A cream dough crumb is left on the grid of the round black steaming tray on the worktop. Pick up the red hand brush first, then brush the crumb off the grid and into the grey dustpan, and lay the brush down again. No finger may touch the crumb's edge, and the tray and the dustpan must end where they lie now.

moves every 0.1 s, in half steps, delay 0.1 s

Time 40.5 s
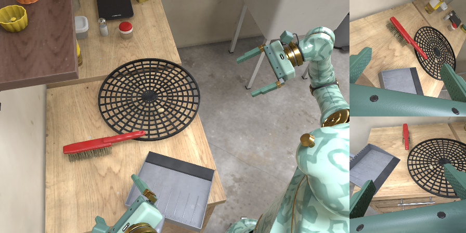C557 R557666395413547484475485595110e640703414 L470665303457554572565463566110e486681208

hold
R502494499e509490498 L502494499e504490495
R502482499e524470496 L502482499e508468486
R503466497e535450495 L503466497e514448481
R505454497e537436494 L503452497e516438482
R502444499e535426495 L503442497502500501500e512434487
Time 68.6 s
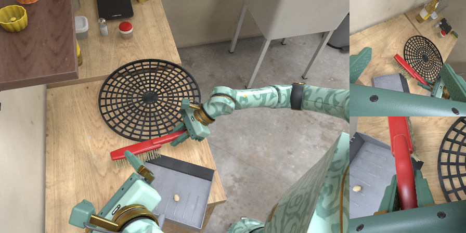C557 R498713367431569477471502596022e605692395 L470635303457554573565463566110e493643202

R391504526503508505500
R391504526503508505500
R395506527503508505500
R404508525501508504500
R431518518
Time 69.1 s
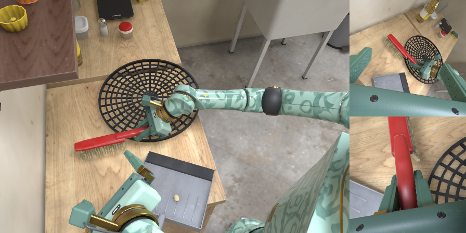C557 R470715373430569483477501597022e581684385 L470635303457554573565463566110e493643202

R459528511501504502500
R483536508
R495538505
R499538502
R502536501
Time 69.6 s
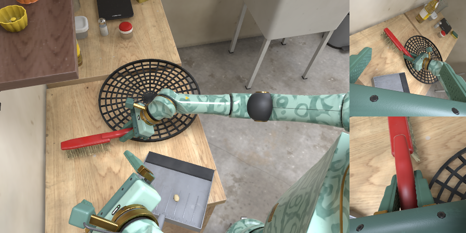C557 R459724375429569485479500598022e570680375 L470635303457554573565463566110e493643202

R502520499
R502506501
hold
hold
R500500500500500500510
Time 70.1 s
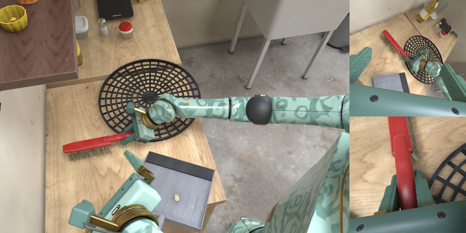C557 R459728375429568485479500598022e570681374 L470635303457554573565463566110e493643202

R500500500500500500506
hold
hold
R502498499500500500530
hold
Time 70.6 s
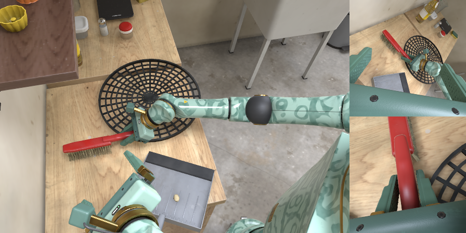C557 R459728375429568485479500598028e569680374 L470635303457554573565463566110e493644202

R502500501
hold
R502496501500500500512
R514478502
R528458504e535520531
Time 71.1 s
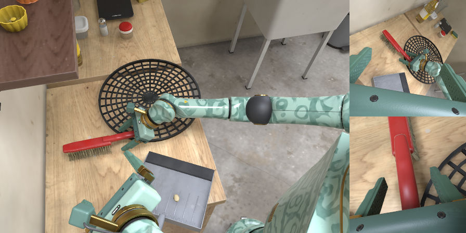C557 R459728375429569485479500598070e570680374 L470635303457554573565463566110e493644202

R536444506
R542438506
R550430508
R558426508
R557426510
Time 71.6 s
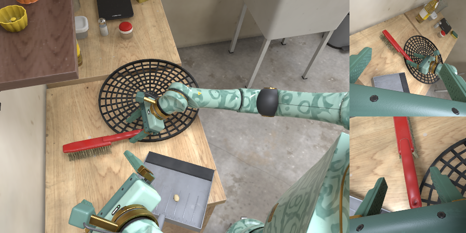C557 R468713377429568486480500598070e580684385 L470635303457554573565462566110e493644202

R556430509
R548440507
R536452506
R520472503
hold
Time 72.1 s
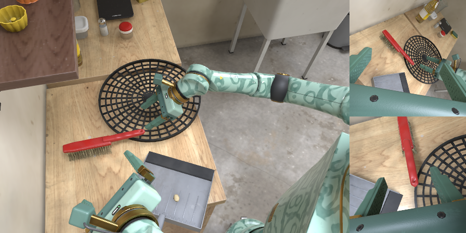C557 R481697380428568486480500598070e590681396 L470635303457554573565463566110e493644202

hold
R500498500
hold
hold
hold
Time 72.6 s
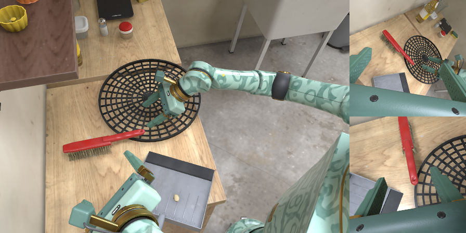C557 R482695380429568485480500598070e590680397 L470635303457554573565463566110e493644202

hold
hold
hold
hold
hold
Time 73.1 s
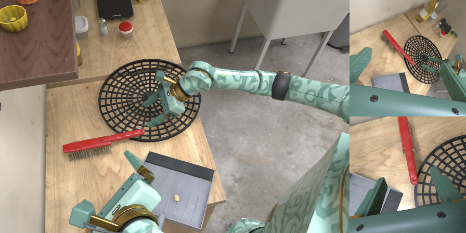C557 R482695380429568485480500598070e590680397 L470635303457554573565463566110e493644202

done
